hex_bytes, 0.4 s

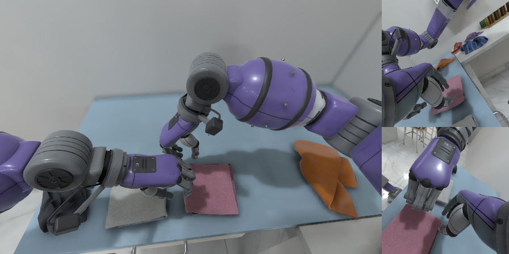R -12 357 238, 31 95 0, -95 31 2, 24, tips 15 27 124, 21 66 125, 4 67 125, -13 67 122. L -31 360 146, 30 95 5, -94 30 -18, 23, tips 15 -28 125, 21 -66 126, 4 -66 125, -13 -67 121. Base. Head -6 46. Camera 1270, 0 72 70, 100 0 0

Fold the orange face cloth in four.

7DA7CB7DB7E3813838C018008008008008008008008008008008008007DF80B7D17E47EA7CAC1D800800800800800800800800800800800800800800800800800
